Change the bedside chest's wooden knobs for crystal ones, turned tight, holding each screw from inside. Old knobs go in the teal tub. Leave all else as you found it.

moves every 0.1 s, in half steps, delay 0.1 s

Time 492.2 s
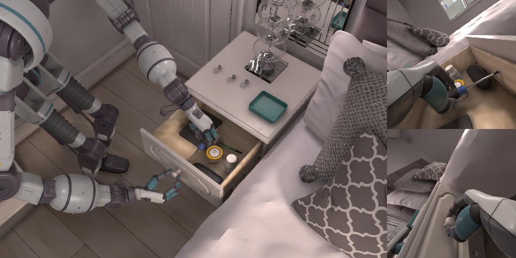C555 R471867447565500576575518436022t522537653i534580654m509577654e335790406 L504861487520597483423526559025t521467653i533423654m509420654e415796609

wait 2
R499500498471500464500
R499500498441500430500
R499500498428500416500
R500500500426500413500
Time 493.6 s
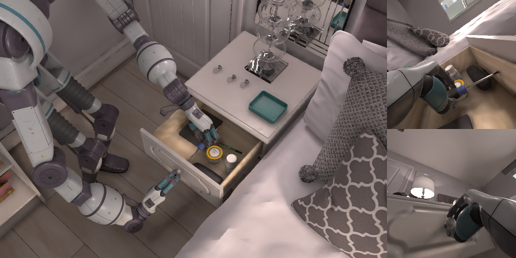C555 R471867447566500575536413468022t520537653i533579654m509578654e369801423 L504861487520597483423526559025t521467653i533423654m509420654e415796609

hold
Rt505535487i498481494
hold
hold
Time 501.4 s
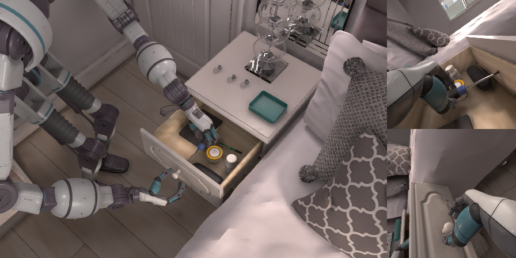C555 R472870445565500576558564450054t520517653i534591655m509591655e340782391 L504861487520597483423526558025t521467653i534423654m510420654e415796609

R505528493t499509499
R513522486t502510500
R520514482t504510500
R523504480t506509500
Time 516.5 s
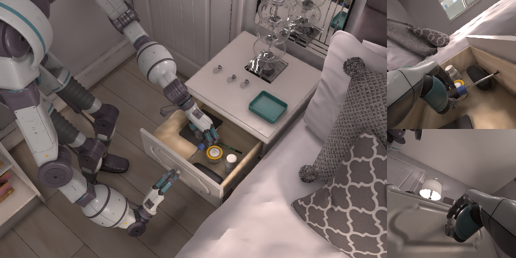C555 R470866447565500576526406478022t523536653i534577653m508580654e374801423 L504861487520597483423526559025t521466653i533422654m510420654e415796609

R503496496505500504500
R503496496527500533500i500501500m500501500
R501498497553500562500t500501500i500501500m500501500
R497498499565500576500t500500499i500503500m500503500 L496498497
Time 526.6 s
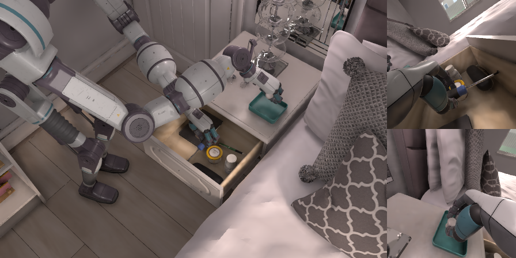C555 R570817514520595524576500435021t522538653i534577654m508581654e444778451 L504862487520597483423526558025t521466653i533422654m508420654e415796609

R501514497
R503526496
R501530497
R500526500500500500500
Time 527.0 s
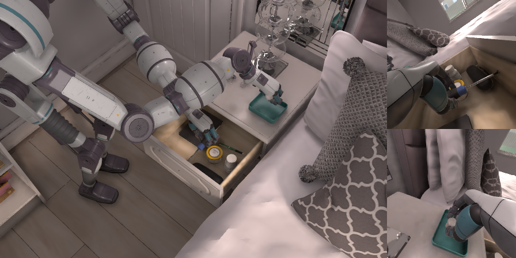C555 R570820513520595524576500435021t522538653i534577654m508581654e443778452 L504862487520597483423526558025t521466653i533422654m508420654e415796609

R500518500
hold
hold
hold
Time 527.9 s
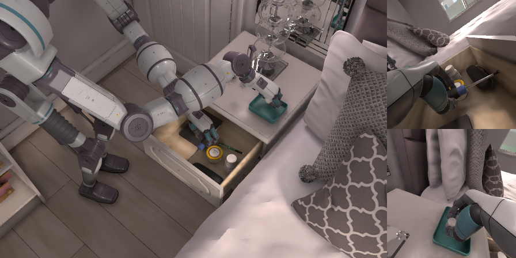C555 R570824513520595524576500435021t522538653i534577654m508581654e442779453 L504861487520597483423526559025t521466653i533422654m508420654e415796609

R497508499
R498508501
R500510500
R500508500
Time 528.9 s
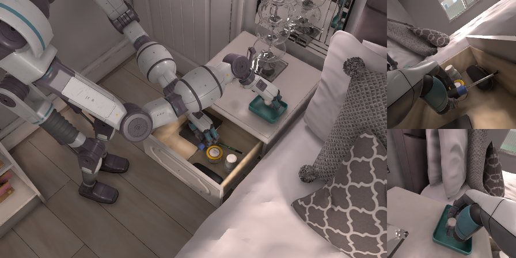C555 R570827513520595524576501435023t522537653i534578654m508582655e442779454 L504861487520597483423526559025t521466653i533422654m508420654e415796609

R500500500500500500500
Ri500501500m500501500
R497496499499498498500t500500499i500501500
R494470497t500496500i500505500m500505500e503496485
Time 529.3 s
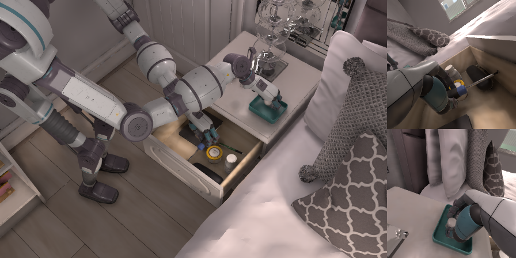C555 R570827513520595524576500435026t522535653i534580654m508584655e442779453 L504862487520597483423526559025t521466653i533422654m508420654e415796609

R487446498t500493500i500508500m501506499e505494481
R467446514e494504490
R442470535t500497500i500503500m501501500e479520503
R428492551m501498500e470528512
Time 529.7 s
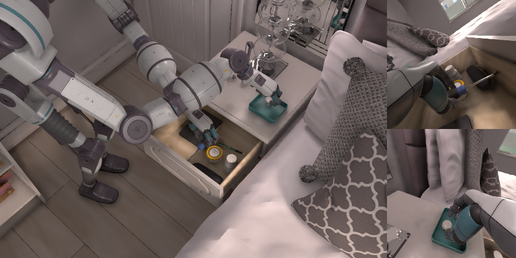C555 R563817516521595524576500435039t522529653i534587654m509589654e440781451 L504862487520597483423526559025t521466653i533422654m508420654e415796609

R423510559499500503500e465528519
R424518561m500499500e465528524 L498498497
R426518560e465526524 Lt505461485m500517493
R435516552e470522521
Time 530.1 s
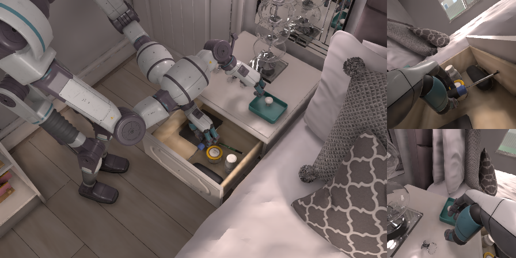C555 R549819528520595524576500435039t521529653i534587654m509587654e432787455 L504861487520597483423526559025t521466653i533422654m508420654e415796609

R446512543e486510508
R460510531e500500496
R474506519e507494492
R487504510e506496494
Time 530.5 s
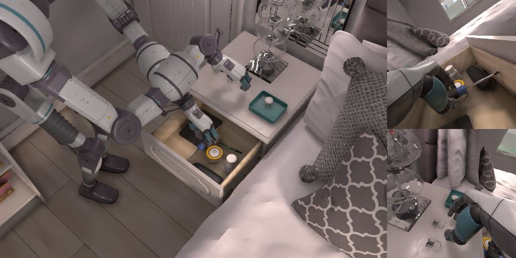C555 R538822536520595523576500435039t521529653i534587654m509587654e430788455 L504861487520597483423526558025t521466653i533422654m509420654e415796609

hold
R500500500
hold
R504502503t500501500m500499500
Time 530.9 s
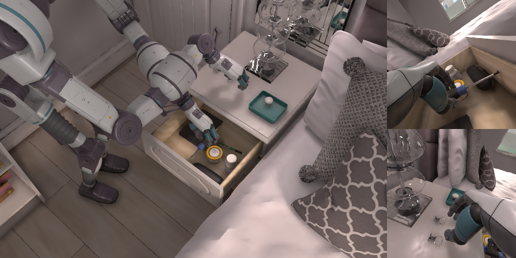C555 R537822537520595523576500435039t521529653i534587654m509587654e431788455 L504861487520597483423526558025t521466653i533422654m509420654e415796609

R522510511i500501500e519486510
R539520522t501509499i499497500m500496499e545468507
R537530518t500502500i500498500m500499500e549464498
R521536509t500504500i500498500m500498500e534474490
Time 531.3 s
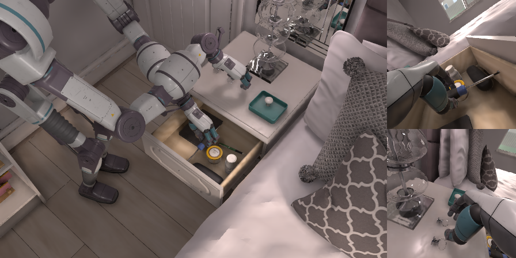C555 R543825540520595523576500435032t522533652i533586654m509585654e438783456 L504861487520597483423526558025t521466653i533422654m509420654e415796609

R506522503502500499500t500511498i499495499m500494499e516486491
Rt499499500i500501500m500501500
Rt499494501i500501501m500502501
R500500500
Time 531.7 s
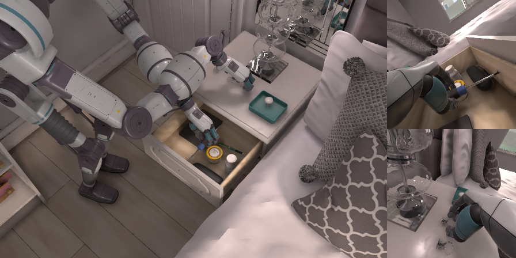C555 R544829540520595524576500435030t521535652i533585654m509584654e440781455 L504861487520597483423526558025t521466653i533422654m509420654e415796609

Rt500496501 L495500496
R502502499
R502504499
R502504499 L496500497
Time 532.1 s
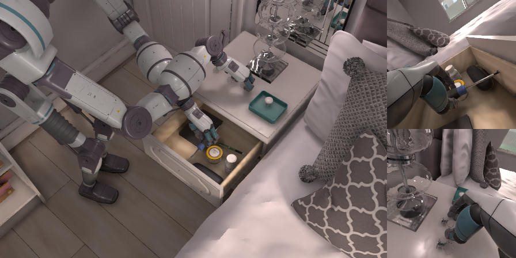C555 R545829540520595524576500435034t521531653i533585655m509585655e440781455 L504861487520597483423526558025t521466653i533422654m509420654e415796609

R501504497
R501504497
R501504497
R502504499
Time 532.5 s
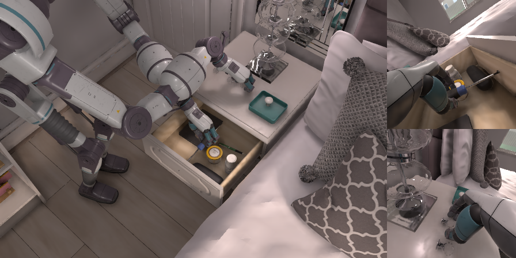C555 R545830540520595524576500435034t521531653i533585655m509585655e440781455 L504861487520597483423526558025t521466653i533422654m509420654e415796609

R502504499
R502504499
R502504499
R502506499
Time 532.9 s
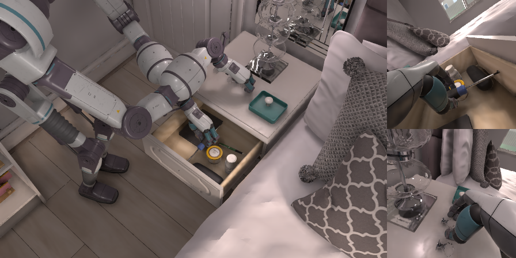C555 R546831540520595524576500435034t521531653i533585655m509585655e440781455 L504861487520597483423526558025t521466653i533422654m509420654e415796609

R500500500
hold
Rm500501500
hold
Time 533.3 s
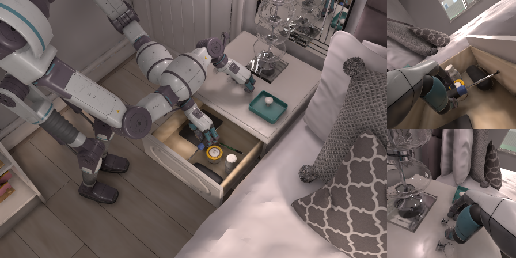C555 R546831540520595524576500435034t521531653i533585655m509585654e440781455 L504861487520597483423526558025t521466653i533422654m509420654e415796609

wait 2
Rt500502500i500498500m500499500
R498500501t500506500i500494500m500496500
Rm500495500
Rt500505500i500494500m500495500
Rt500505500i500494500m500495500
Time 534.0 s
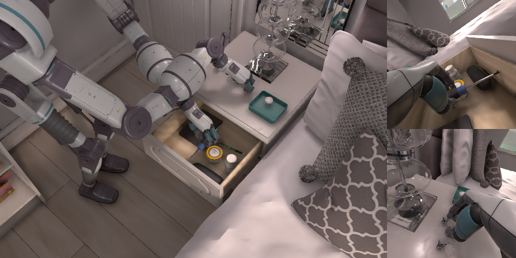C555 R545831540520595524576500435022t521537653i533578655m509580654e440781455 L504861487520597483423526558025t521466653i533422654m509420654e415796609

Rt500505500i500494500m500495500
Rt500501499i500498499m499500500
Rt501507498i499497499m500498499
R500502500t502515495i499494497m500495497
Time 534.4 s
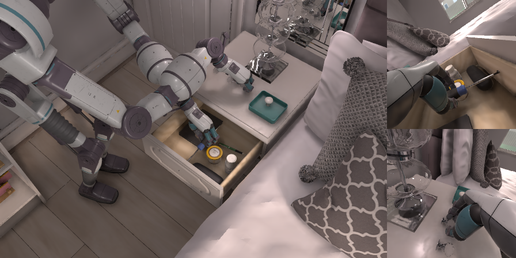C555 R545831540520595524576500435019t521538653i533576655m509578654e440781455 L504861487520597483423526558025t521466653i533422654m509420654e415796609

Rt502519494i499491497m500492497
hold
Rm499492497
hold
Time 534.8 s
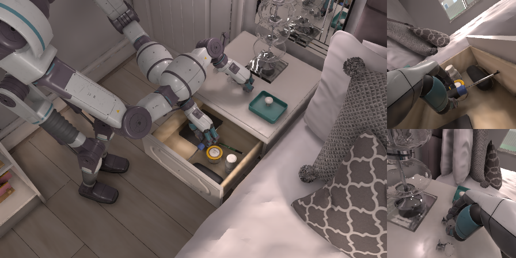C555 R545831540520595524576500435016t522540653i534575654m509578654e440781455 L504861487520597483423526558025t521466653i533422654m509420654e415796609

R499502498
hold
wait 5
R501468497
R499436489
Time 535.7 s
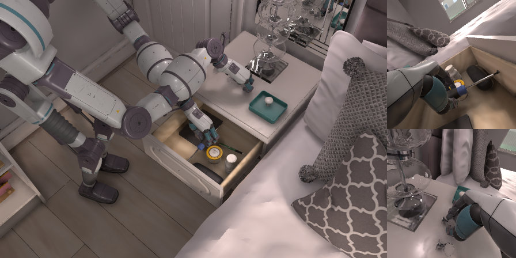C555 R545831540520595524576500435016t522540653i534575654m508578654e440781455 L504861487520597483423526558025t521466653i533422654m509420654e415796609

R493424463e506490458
R484440431502500499500t500514496i498493498m500492497e495496429
R483460407e481502412
R479478397502500499500e469506407 L497500495
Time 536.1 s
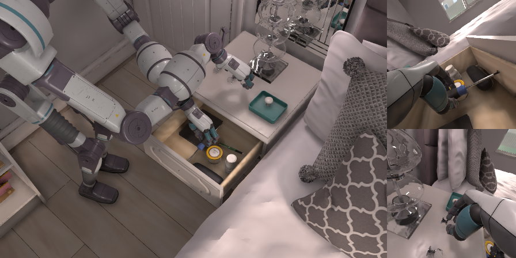C555 R543817530521595524576500435012t521543652i534573654m508577654e438780442 L504861487520597483423526558025t521466653i533422654m509420654e415796609

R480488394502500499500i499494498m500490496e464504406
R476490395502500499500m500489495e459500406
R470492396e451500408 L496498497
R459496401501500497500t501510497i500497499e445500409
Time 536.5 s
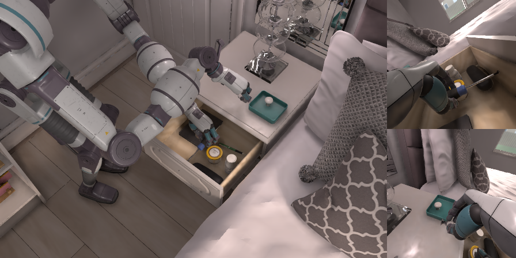C555 R538814508522594525576500435009t521545652i533570653m509577654e429781422 L504861487520597483423526558025t521466653i533422654m509420654e415796609

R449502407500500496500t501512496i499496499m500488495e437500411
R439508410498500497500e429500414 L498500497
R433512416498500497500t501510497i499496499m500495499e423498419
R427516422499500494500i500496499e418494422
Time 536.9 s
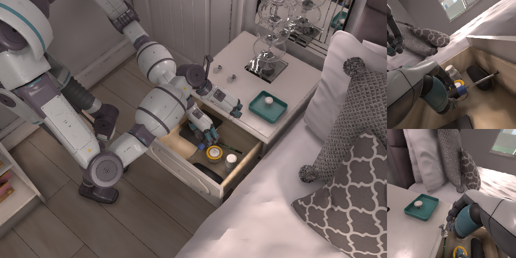C555 R527815488525594525576497435000t522554649i532568653m509567650e414781404 L504861487520597483423526558025t521466653i533422654m509420654e415796609

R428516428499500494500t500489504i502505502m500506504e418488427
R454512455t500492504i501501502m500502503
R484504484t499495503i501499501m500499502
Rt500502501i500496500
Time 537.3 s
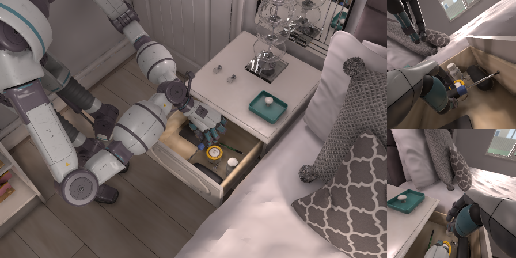C555 R515817476528593525576494435003t521546653i534569655m509570654e402779393 L504861487520597483423526558025t521466653i533422654m509420654e415795609

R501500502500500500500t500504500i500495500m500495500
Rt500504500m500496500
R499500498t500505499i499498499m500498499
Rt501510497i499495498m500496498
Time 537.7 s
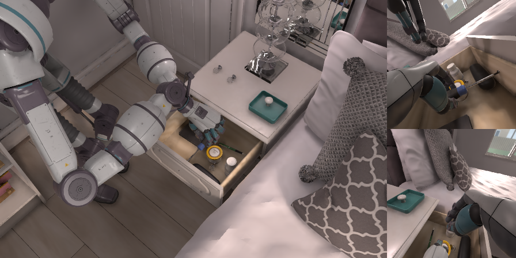C555 R515817476528593525576494435000t521551653i534565655m509565654e402779393 L504861487520597483423526558025t521466653i533422654m509420654e415795609

R498516492500500504500t501506498i499499499m500499499 L496500497
R493538479499500510500t500493500i501509501m500508501
R489556467498502513500t500482501i501514501m500514500
R490562462499502514500t500481501i500514500m500517501e488494486
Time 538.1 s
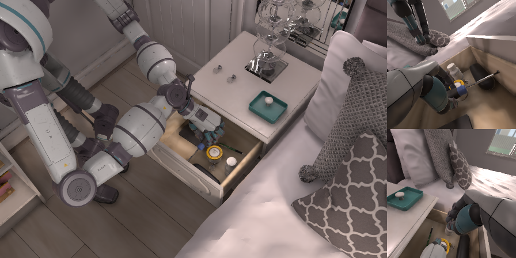C555 R514823473524594524576497435000t522549652i534569655m509570654e400779392 L504861487520597483423526558025t521466653i533422654m509420654e415796609

R490566462499502514500i500511500e490492485
R490566462499502514500t500494500e490496490
R490568469498500513500e489502497
R492564477498500508500t500499500e491504500
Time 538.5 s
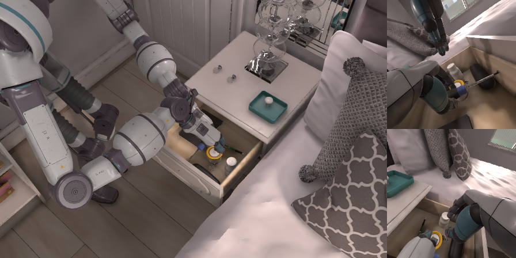C555 R511839464513596523575505434031t522533653i534583655m509584655e398779391 L504862487520597483423526558025t521466653i533422654m509420654e415795609

R495560487500500504500e492508507
R497556495e494512510
R499554498e495512512
R499554498e497512515
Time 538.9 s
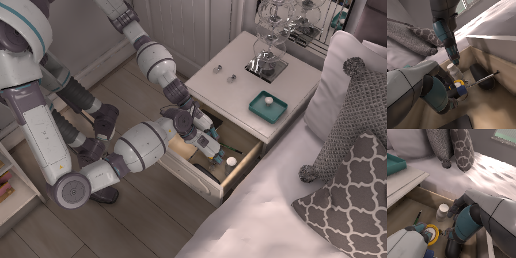C555 R510850463511597523575507434031t522532653i534583655m509584655e397781392 L504862487520597483423526558025t521466653i533422654m509420654e415796609

R499552498e495512516
R499550498e495512516 Li498516495
R500542500e499510514
R498530501
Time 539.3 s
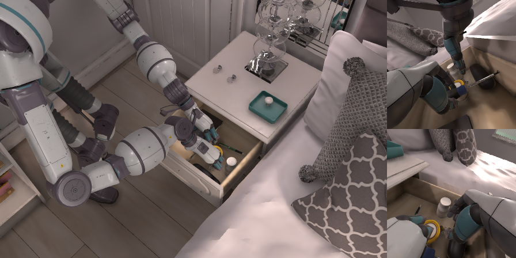C555 R510861462511597523575507434031t522532653i534583655m509584655e396783395 L504861487520597483423526558025t521466653i533422654m509420654e415795609

R498516501
R499506498
hold
hold
